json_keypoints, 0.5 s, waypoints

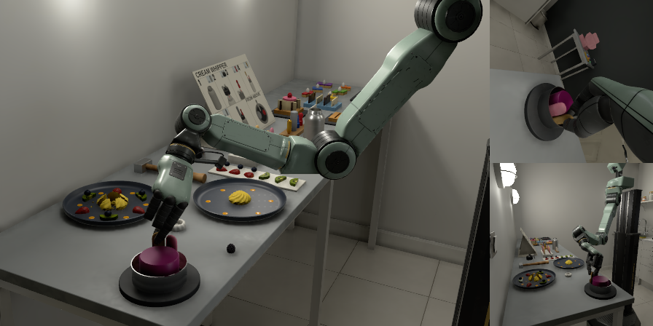R 578 437 92, 32 28 -91, -47 88 10, 0, tips 20 44 149, 22 69 150, 8 54 78, -14 50 69. Base. Camera 35 1364 672, 33 -87 -36, -93 -37 3
{"arm": {"points": [539.3, 404.2, 200.8, 582.5, 428.7, 91.1, 573.1, 446.2, 93.1], "thumb": [19.6, 44.0, 148.7], "index": [21.7, 69.0, 149.9], "middle": [8.3, 53.6, 78.3], "ring": [-14.1, 50.4, 69.0]}, "base": [0.0, 0.0, 0.000]}

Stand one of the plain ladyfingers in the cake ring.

{"arm": {"points": [539.4, 404.3, 198.8, 582.8, 428.2, 89.0, 572.8, 446.8, 91.1], "thumb": [19.8, 42.3, 148.8], "index": [21.6, 71.5, 150.2], "middle": [8.2, 53.0, 78.7], "ring": [-13.6, 50.0, 69.6]}, "base": [0.1, 0.0, 0.000]}
